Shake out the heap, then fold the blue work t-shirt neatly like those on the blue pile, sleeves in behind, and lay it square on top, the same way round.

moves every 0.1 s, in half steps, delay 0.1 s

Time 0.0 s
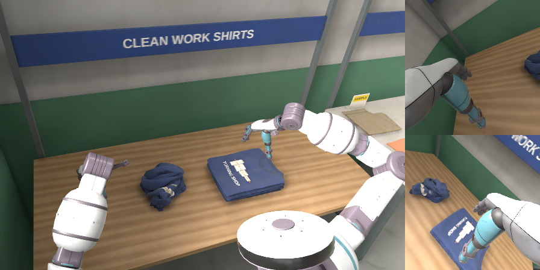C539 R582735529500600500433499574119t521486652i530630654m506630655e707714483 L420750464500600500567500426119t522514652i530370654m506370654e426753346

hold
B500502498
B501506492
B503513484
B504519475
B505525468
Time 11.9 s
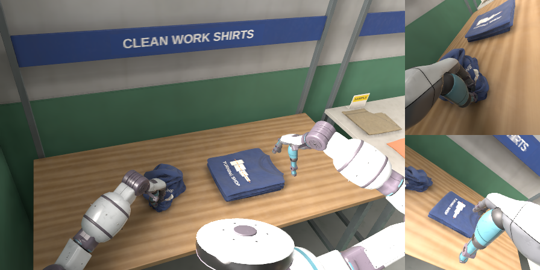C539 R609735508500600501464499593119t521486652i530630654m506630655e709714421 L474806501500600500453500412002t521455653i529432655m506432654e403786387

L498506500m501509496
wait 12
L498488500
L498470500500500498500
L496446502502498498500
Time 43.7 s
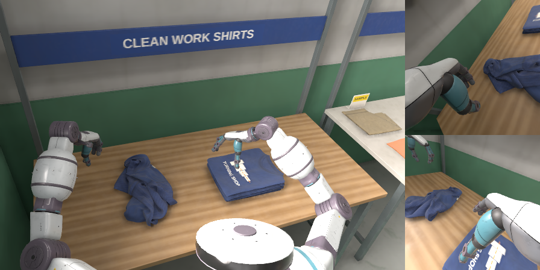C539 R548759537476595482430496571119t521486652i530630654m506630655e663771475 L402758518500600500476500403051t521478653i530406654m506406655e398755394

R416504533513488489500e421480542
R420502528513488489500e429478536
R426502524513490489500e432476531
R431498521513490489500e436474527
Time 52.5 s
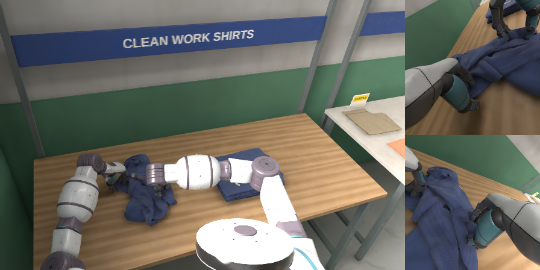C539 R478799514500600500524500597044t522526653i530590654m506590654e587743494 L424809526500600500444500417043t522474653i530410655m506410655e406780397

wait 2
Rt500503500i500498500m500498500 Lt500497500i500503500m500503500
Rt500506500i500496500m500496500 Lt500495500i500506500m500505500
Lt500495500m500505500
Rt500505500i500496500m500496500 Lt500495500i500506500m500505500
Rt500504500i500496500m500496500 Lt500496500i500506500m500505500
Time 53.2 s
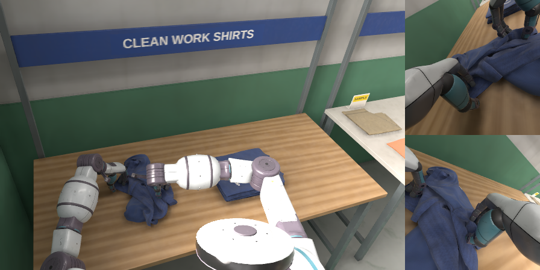C539 R478799514500600500524500597036t522531653i530587654m506587654e587743494 L424809526500600501444501417035t522470653i530415655m506414655e406781397

Rt500504500i500496500m500496500 Lt500496500i500506500m500505500
Rt500504500i500496500m500496500 Lt499496500i500506500m500505500
Rt500504500i500496500m500496500 Lt499496500i500507500m500505500
Rt500504500i500496500m500496500 Lt500495500i500507500m500505500
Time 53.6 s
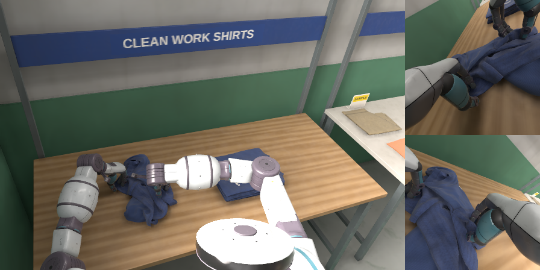C539 R478799514500600500524500597027t522535653i529583654m506582654e587743494 L424809526500600501444501417025t522465653i530421655m506420655e406781397

Rt499504500i500496500m500496500 Lt500495500i500507500m500505500
Rt499504500i500496500m500496500 Lt500495500i500507499m500505500
Rt500504500i500496500m500496500 Lt500495500i500508499m500505500
Rt500505500i500496500m500496500 Lt500495500i500507500m500505500
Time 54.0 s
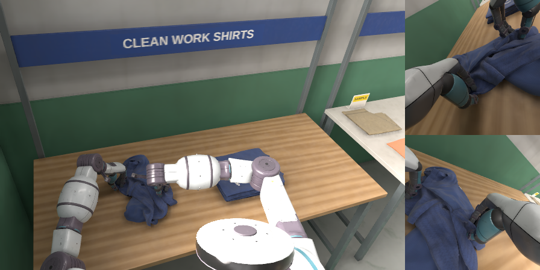C539 R478799514500600500524500597017t521540653i529578654m506577654e587743494 L424809526500600501444501417012t521460653i530428655m506426655e406781397

Rt500505500i500495500m500496500 Lt500495500i500506500m500505500
Rt500505500i500495500m500496500 Lt500495500i500507499m500505500
Rt500505500i500495500m500496500 Lt500494500m500506500
Rt500505500i500495500m500496500 Lt500493500m500506500
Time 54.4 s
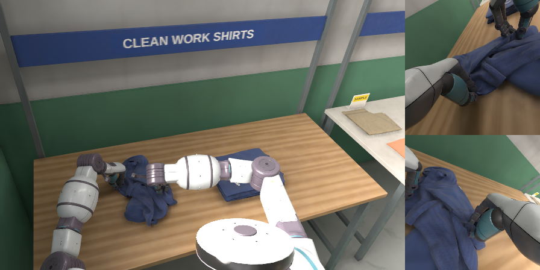C539 R478799514500600500524500597007t521545653i529573655m506572654e587743494 L424809526500600501444501417001t522455654i530435655m506431655e406781397

Rt500505500i500495500m500496500 Lt500496499i500502499m500506499
Rt500506500i500494500m500495501 Lt500492498i500506499m500503499
Rt500507499i500493499m500495500 Lt502480493i499514495m501506497
Ri500492499m500495500 Lt503469488i498521491m501509495
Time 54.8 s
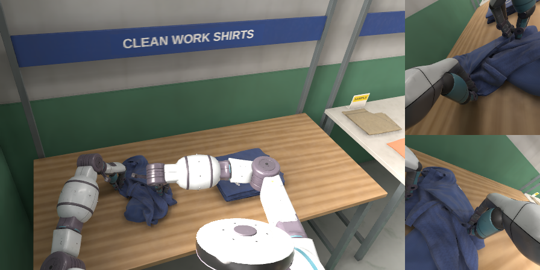C539 R478799514500600500524500597000t522549654i530569656m506568655e587743494 L424809526500600501444501417000t521454655i530436655m506436655e406781397

Ri500494498m500498499 Lt504464485i498523490m501510495
Rt501519493i500486495m500495497 Lm501510495
Rt503530488i499479491m501491495
Rt504535485i498475489m501490495
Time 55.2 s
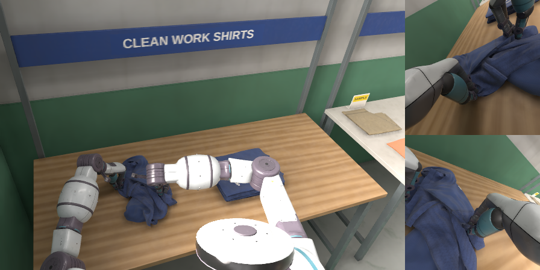C539 R478799514500600500524500597000t521550654i530568656m506564654e587743494 L424809526500600500444500417000t520453654i531440654m506437654e406781397

L500502500
hold
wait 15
R500490502500498500500 L498494498
R502480502500496500500 L496486498500498500500
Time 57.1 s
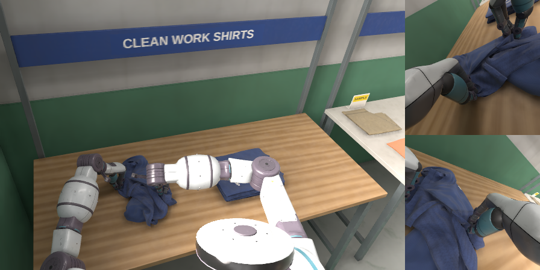C539 R478799514500600500524500597000t523552654i534567656m506562654e587743494 L424809526500600500444500417000t519453654i530440654m507436655e406781397

R504466504500494500500 L494476496500496500500
R506460506500494500500 L494470494
R509456509500492500500 L492466495500496500500
R511458509500492500500e516470501 L490466495498496500500
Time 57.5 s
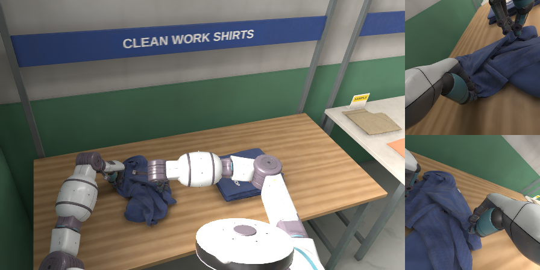C539 R479793515500600500521500598000t523552654i534567656m506563654e588740494 L423805525500600500446500416000t519453654i530440654m507436655e405779397

R511462511500492500500 L489468493498496500500
R511466511500490500500 L489470493500496500500
R513468511500488500500 L487474491500496500500
R513470513500486500500 L485472491500494500500
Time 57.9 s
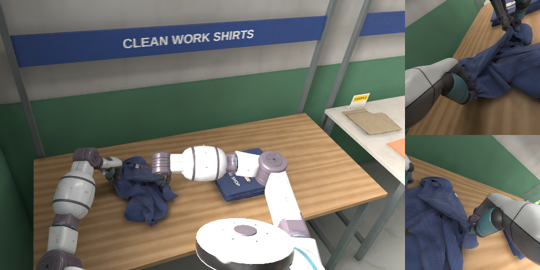C539 R481785517500600500514500599000t523552654i534567656m506563654e592735495 L421799524500600500448500414000t519453654i530440654m507436655e404776396

R515472515500484500500 L485472491500494500500
R515472517500484500500 L485474489500494500500
R518472519500486502500 L483476487500494500500
R518474519500486502500 L481476487500494500500
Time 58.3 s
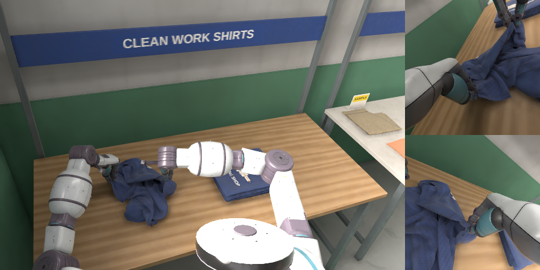C539 R484779520500600500504500600000t522552654i534567656m506563654e598733495 L418793522500600500452500412000t519453654i530440654m507436655e402774395

R520476519500484500500 L479476488
R520478521500484500500e536488499 L479476488498496500500
R520480522500486500500e534488497 L477478486498494500500e489484487
R522484524498486500500e534492497 L477478484500494500500e487482483
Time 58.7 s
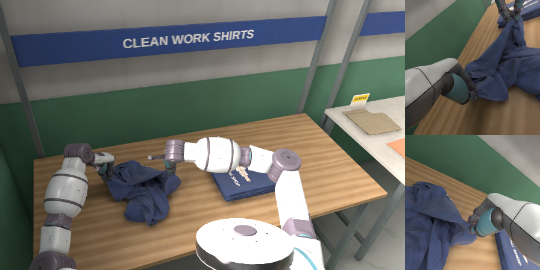C539 R488774524500600500493500600000t522552654i534567656m506563654e605731495 L414788519500600500455500411000t519453654i530440654m507436655e401772393

R520484522500486502500 L477478486502494500500
R520490519500488502500 L481486487500496500500
R515492515500492500500 L485490491500496500500
R511496511500494500500 L489492493
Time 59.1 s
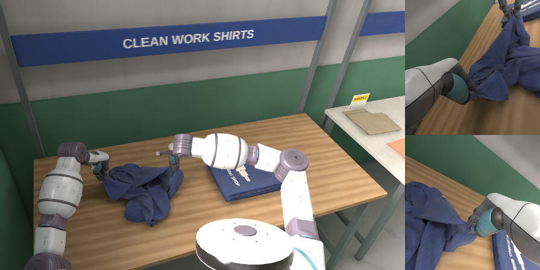C539 R492771528500600500483500599000t522552654i534567656m506563654e612730494 L409784516500600500458500409000t519453654i530440654m507436655e398769389

R504498506 L494498496
hold
hold
L500500500
